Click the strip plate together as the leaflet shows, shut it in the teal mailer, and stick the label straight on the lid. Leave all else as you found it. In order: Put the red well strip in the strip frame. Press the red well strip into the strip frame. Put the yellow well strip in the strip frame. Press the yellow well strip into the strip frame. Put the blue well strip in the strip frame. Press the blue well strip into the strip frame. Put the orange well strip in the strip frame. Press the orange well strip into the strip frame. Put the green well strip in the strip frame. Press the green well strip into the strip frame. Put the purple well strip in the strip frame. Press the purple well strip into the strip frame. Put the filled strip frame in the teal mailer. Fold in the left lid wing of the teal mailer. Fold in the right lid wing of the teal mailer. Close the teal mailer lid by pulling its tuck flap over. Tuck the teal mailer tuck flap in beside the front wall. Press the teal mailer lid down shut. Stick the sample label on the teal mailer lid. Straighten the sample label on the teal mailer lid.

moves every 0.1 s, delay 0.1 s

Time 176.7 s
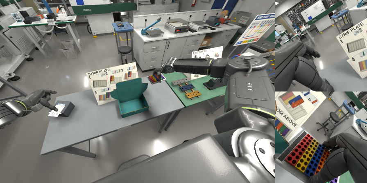C551 R538622391500600500461500592080t512491604i517586605m503586606r489585602l477581589e593550316 L399592315511593535537528412059t513510603i513414605m505464562r491466556l482467550e372547210 E481550

hold
hold
hold
hold
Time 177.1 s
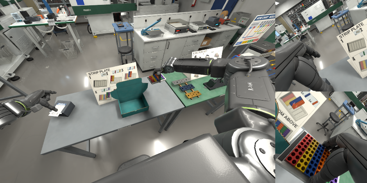C550 R539622392500600500461500592080t512492604i517586605m503586606r489585602l477581589e594550317 L399592316511593535538529412059t513510603i513414605m505464562r491466556l482467550e374547211 E481550

hold
hold
hold
R496499486 L507507507499500498500t500496501i500505500
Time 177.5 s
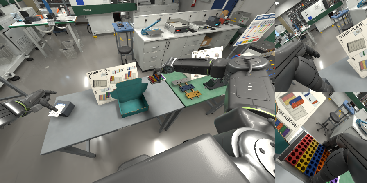C551 R538622391500600500461500592080t512492604i517586605m503586606r489585602l477581589e594550317 L399592315511593535538529412059t513510603i513414605m505464562r491466556l482467550e373547210 E481550

R492499472 L516515517498501496500t500491501i500511500e498495532
R487499455500501500500 L528525530496502494500t500489501i500511500
R483499443 L537532539496503492500t500487500
R480499434500502500500 L542537545495503491500t500489500i500507499
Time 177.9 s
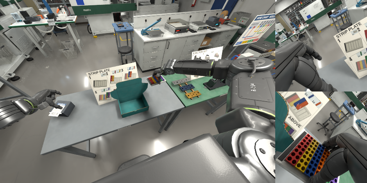C551 R537622385500600500461500592080t512491604i517586605m503586606r489585602l477581589e596550315 L403596320514593533538526411045t513502605i513425606m505464562r491466556l482467550e373546217 E481550

R478500431 L544540547495503491500t500489500i500511500
R476502433 L545540548495503490500t500488500i500512500
R474504438499502500500i499481503m501494500r501492502 L545541548495503490500t500490500i500505500e523513573
R470510448e492506508 L545540548495503490500t500501500e527516570
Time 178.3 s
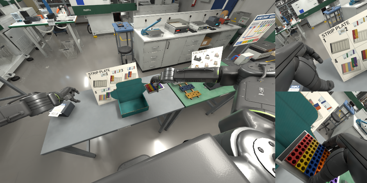C551 R530622366500600501463499593080t512491604i517586605m503586606r489585602l477581589e602552310 L415607334524593527537517409026t513488605i513436605m505464562r491466556l482467550e375546239 E481550

R466515459499502500500e480508517 L544541548495503490500t500495499i500509499m500500499r500500499l500500499e531518566
R461522472r501494501e469511525 L544540549495503490500t500499500i500502500m500499500l501500500e537521563
R456528483500501501500e460516529 L543540548495503491500t500493499i500506499e541522559
R452534495500501501500 L539535543496503492500t500499500i500497500m500500501e540520550
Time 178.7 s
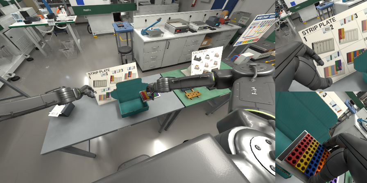C551 R520626352500600500465500594080t512491604i517586605m504585605r490585603l477581589e597554314 L429620349535592520535507407018t513483604i513442605m505464561r491466555l482467550e384551260 E481550

R448538504500501501500 L533529535497502493500e537517541
R446541511500502500500 L522519523
R446541513
R450538513
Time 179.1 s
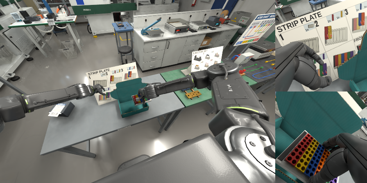C551 R505638352500600500466500594080t512491604i517586605m504586605r490585603l477581589e582561322 L440630360542589515533500405018t513481604i513439605m505464562r491466555l483467550e395556273 E481550

R458531510
R472520507
R485511503
hold
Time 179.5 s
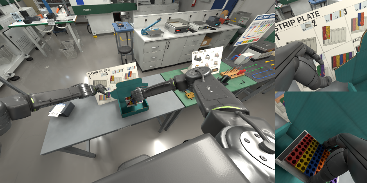C551 R492648356501600499467501594080t512491604i517586605m504586605r490585603l477581589e567569326 L442631362543589515533500405018t513482604i513439605m505464562r491466555l483467550e397557275 E481550

R499501500
hold
hold
hold
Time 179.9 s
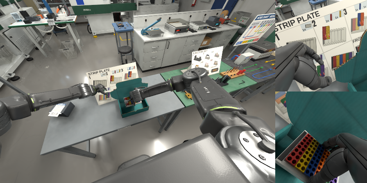C551 R490650356500600500467500594080t512491604i517586605m504586605r490585603l477581589e565570327 L441631362543589515533500406018t513482604i513439605m505464562r491466555l483467550e396557275 E481550

hold
R501508500500501500500 L508513501499501502500
R502519501e492510499 L516526504498501504500
R502532502e489517497 L523537506497501506500
R502542503501501500500e486523495 L524539507498501507500
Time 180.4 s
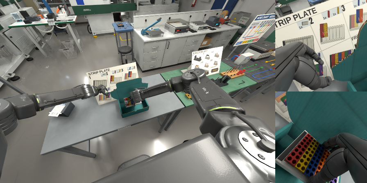C551 R491653357500600500468500595080t512491604i517586605m504586605r490585603l477581589e565571327 L444635363541590514532500405018t513482604i513439605m505464562r491466555l483467550e398559277 E481550

R502547502e484528493 L519530505
R501549501501501501500e483530491 L511518502499500504500
R501544499
R501538498 L501501498
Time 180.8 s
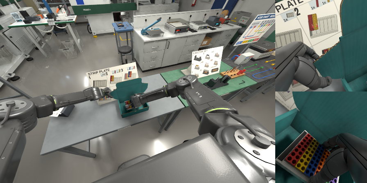C551 R491667358500600500469500595080t512491604i517586605m504586605r490585603l477581589e560578324 L449644364536593511531499405018t513482604i513439605m505464562r491466555l483467550e406565281 E481550

R500530498t501531503i500480503m499495500r500494501
R501523499
R500517499
R501512499
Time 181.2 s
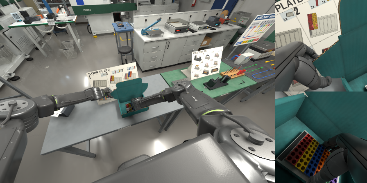C551 R491677358500600500469500595080t513491604i518586605m503586605r490585603l477581589e557585322 L449645364536593511531499405018t513482604i513439605m505464562r491466555l483467550e407566281 E481550

R501510498
hold
R501509499t501535503i500483503m500493502r500497500
hold
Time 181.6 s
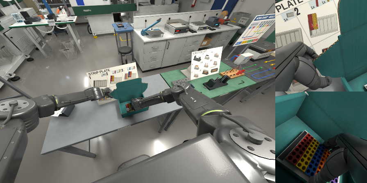C550 R491677359499600501469499595080t513491604i518586605m503586605r489585603l477581589e556587323 L449645365536593511531500405018t513482604i513439605m505464562r491466555l483467550e407566283 E481550

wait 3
L500500502
L500501504
R501509499
hold
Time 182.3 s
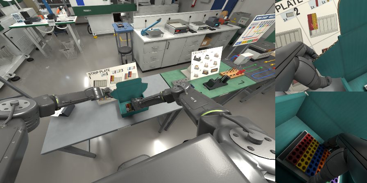C550 R491677359499600502469498595080t513491604i518586605m503586605r489586602l477581589e556587323 L449645366536593511531500405018t513482604i513439605m505464562r491466555l483467550e407566283 E481550

hold
hold
L502500492
L505500482
L511500472
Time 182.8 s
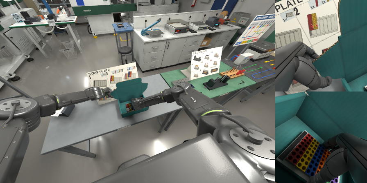C550 R490677359499600501469498595080t512491604i518586605m503586605r489586602l477581589e556587323 L449645366536593511531500405018t513482604i513439605m505464562r491466555l483467550e407566283 E481550

L518500466501500500500
L528500469e492510491
L537500476e502508499
L545500490i500504500e516507510
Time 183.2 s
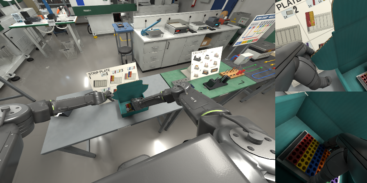C550 R491677359499600502469498595080t512491604i518586605m503586605r489586602l477581589e556587323 L453645357535593512532500405020t513482604i513436605m505464562r491466555l483467550e402568279 E481550

L549500504i501506500e527506518
L546500519i501507500
L537500530
L524500535i501505500
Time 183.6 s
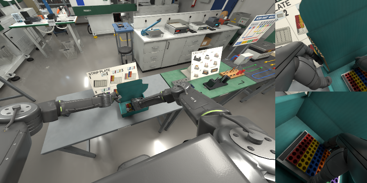C550 R491677359499600502469498595080t512491604i517586605m502586605r489586602l477581589e556587323 L466645355535593513532501405019t513482604i512438605m505464562r491466555l483467550e408570283 E481550

L510500537i501502500
L500500536i501500500
L495500532i501498500e522497511
L494500523
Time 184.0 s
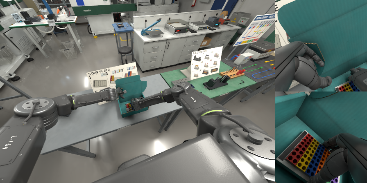C550 R490677359499600502469498595080t512491604i518586605m503586605r489586602l477581589e556587323 L471645366536593512532500405016t513482604i513444605m505464562r491466555l483467550e417571288 E481550

Li500496500
L498499500i499496500
L500500488i499494500
L501500471i499494501
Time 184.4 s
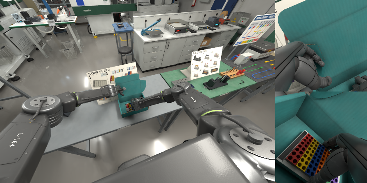C550 R490677359499600501469498595080t512491604i518586605m503586605r489586602l477581589e555587323 L470645371535593512531500405016t513482604i514444605m505464562r491466555l483467550e421570290 E481550

L499501457i499494501
L490501452e462500479
L480502454e461499477
L479511459498499502500
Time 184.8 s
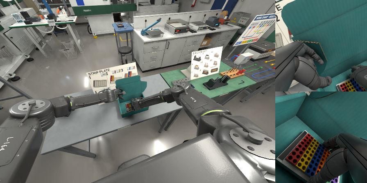C550 R490677359499600501469498595080t512491604i518586605m503586605r489586602l477581589e555587323 L469645360535593513532501405019t513482604i513438606m505464562r491466555l483467550e413571285 E481550

L484520463497498504500i500501500
L494527469497497506500i500502499
L502528476497497506500i500503499
L505521485498498505500i500502500
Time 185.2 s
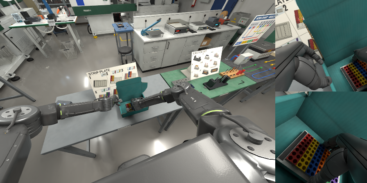C550 R491677359499600501469498595080t512491604i518586605m503586605r489586602l477581589e556587323 L464649349532594512533500406019t513482604i513438606m505464562r491466555l483467550e406573280 E481550

L504513492
hold
hold
hold
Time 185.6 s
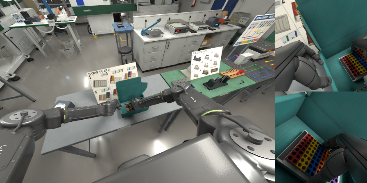C550 R490677359499600501469498595080t512491604i518586605m503586605r489586602l477581589e555587323 L465654345528595511535500406018t513482604i513439606m505464562r491466555l483467550e407576280 E481550

hold
L500505501t500503500i500497500
L501511501t500509500i500492500
L501515501t500510500i500491500
L501517500e507508501
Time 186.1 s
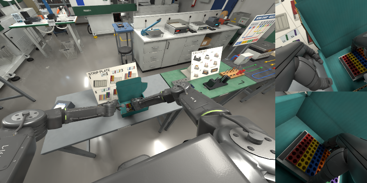C550 R490677359499600501469498595080t512491604i518586605m503586605r489586602l477581589e556587323 L465656345528596511535500406025t513487604i513434606m505464562r491466555l483467550e407577280 E481550

L501516500
L500514500t500501500
L500513501
L500512500
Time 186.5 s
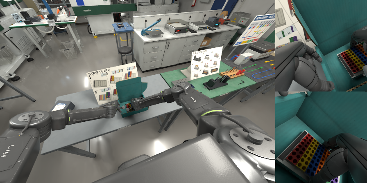C550 R490677359499600501469498595080t512491604i518586605m503586605r489586602l477581589e556587323 L465661345528596511535500406033t513492604i513430606m505464562r491466555l483467550e409580280 E481550

L500512500
L500514500
hold
Lt498499501
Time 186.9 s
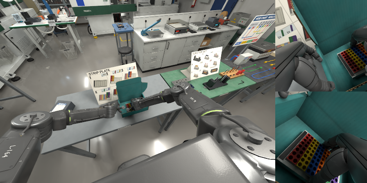C550 R490677360499600501469498595080t512492604i518587605m503586605r489586602l477581589e555587324 L465662346528595511535500406034t514493604i513430605m505464562r491466555l483467550e410581280 E481550

hold
L501514500499499501500t497499501
Li499500500
L501514500500499501500
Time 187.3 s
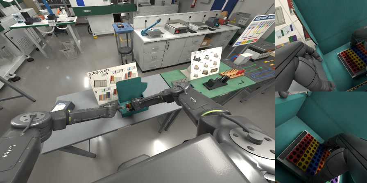C550 R490677360499600501469498595080t512492604i518587605m503586605r489587602l477581589e555587324 L465662346528595510535499406034t514493604i513430605m505464562r491466555l483467550e410581281 E481550

Rt501525503i500486503m501494501r500496501 Lt496499501i498499500
R501505500t500508502i500495501m500498500r500499500l500501500 L501513500499500500500
R501501500t500499500i500501500m500501500r500501500 L501513500498500500500
R501500500i500501500r500501500 Lt496499500
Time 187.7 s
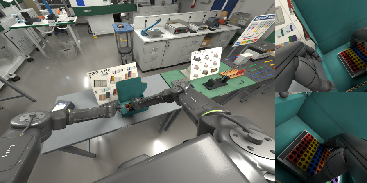C550 R490677360499600501469499595080t512491604i518588604m503587605r489587602l477581589e555587324 L465661346529595509535499406033t513492605i513430605m505464562r491466555l483467550e410580281 E481550

R500498500t500499500i500501500m500502501r500502500l500502499 Lt499496500i500505500
R500490500t500499499i500501499m500503500r500503500l500502499e502490505 Lt500486498i501513499m500500498r500500498l500500498
R500478500t500495497i500504497m500506498r500506498l500505497 Lt501476496i502522496m500500497
R500464501t500494497i500506497r500506498l500509494 L501513498r500500497l500500498
